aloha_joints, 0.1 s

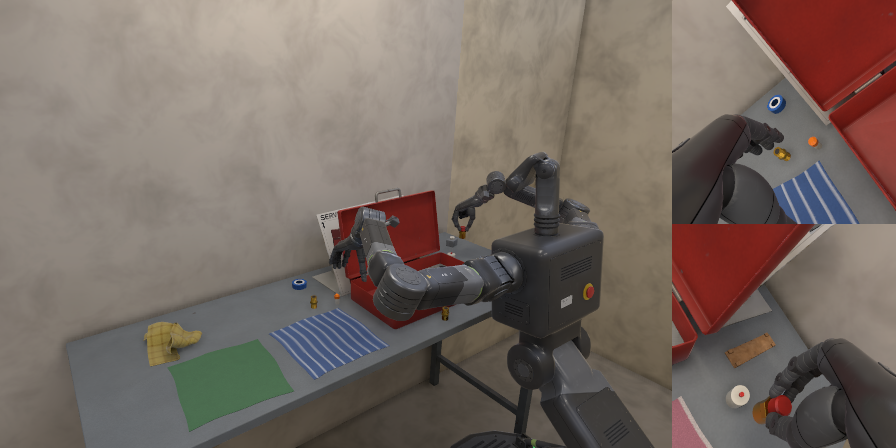R joints 92 56 -64 106 80 -76 19, 528 -222 143, 0 -1 -100, 88 48 0, 13, tips 15 33 125, 24 59 125, 7 63 126, -10 43 56, -22 41 51. L joints 43 103 -17 122 92 -67 30, 398 408 172, 0 0 -100, -100 0 0, 96, tips 15 12 123, 21 -106 124, 4 -106 125, -13 -107 122, -28 -104 102. Torso joints 206. Base. Camera -646 1130 782, 79 -50 -34, -54 -84 -1
[0.749, 1.806, -0.294, 2.127, 1.609, -1.178, 0.516, 1.00, 0.015, 0.012, 0.123, 0.021, -0.106, 0.124, 0.004, -0.106, 0.125, -0.013, -0.107, 0.122, -0.028, -0.104, 0.102, 1.605, 0.984, -1.122, 1.850, 1.396, -1.331, 0.340, 0.14, 0.015, 0.033, 0.125, 0.024, 0.059, 0.125, 0.007, 0.063, 0.126, -0.010, 0.043, 0.056, -0.022, 0.041, 0.051, 0.206, 0.000, 0.000, 0.000]

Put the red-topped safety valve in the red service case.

[0.749, 1.806, -0.295, 2.128, 1.609, -1.177, 0.516, 1.00, 0.015, 0.012, 0.123, 0.021, -0.106, 0.124, 0.004, -0.106, 0.125, -0.013, -0.107, 0.122, -0.028, -0.104, 0.102, 1.609, 0.995, -1.112, 1.994, 1.382, -1.369, 0.476, 0.00, 0.017, 0.050, 0.119, 0.022, 0.052, 0.122, 0.006, 0.053, 0.122, -0.010, 0.043, 0.055, -0.021, 0.041, 0.051, 0.206, 0.000, 0.000, 0.000]
